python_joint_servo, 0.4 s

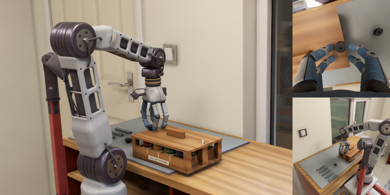R joints -14 -17 129 0 68 -71, 592 66 109, 0 0 -100, 10 100 0, 37, tips 18 -27 146, 18 26 147, -18 26 146, -18 -26 147. Torso joints 246. Base. Camera -418 -1314 601, 56 80 -22, 81 -59 -5
arm.servo_j([-0.242, -0.291, 2.245, -0.004, 1.186, -1.232])
arm.gripper.move(0.037)
arm.move_thumb(0.018, -0.027, 0.146)
arm.move_index(0.018, 0.026, 0.147)
arm.move_middle(-0.018, 0.026, 0.146)
arm.move_ring(-0.018, -0.026, 0.147)
torso.move(0.246)
base.move(0.000, 0.000, 0.000)

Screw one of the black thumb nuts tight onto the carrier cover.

arm.servo_j([-0.291, -0.295, 2.247, -0.002, 1.185, -2.033])
arm.move_index(0.018, 0.027, 0.146)
arm.move_ring(-0.018, -0.026, 0.146)
